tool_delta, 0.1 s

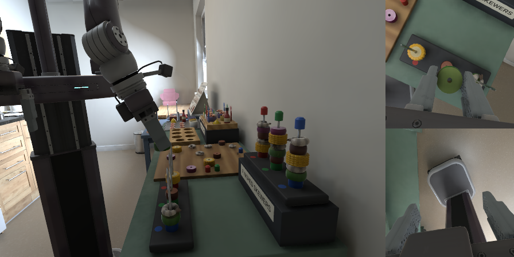R -424 87 451, 0 100 0, -94 0 -34, 94. L -78 131 452, 38 92 14, 34 1 -94, 36. Base. Camera 317, -1 23 97, 100 4 0

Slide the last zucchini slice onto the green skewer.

R500500500500500500500 L510500507500500500497 B500500500
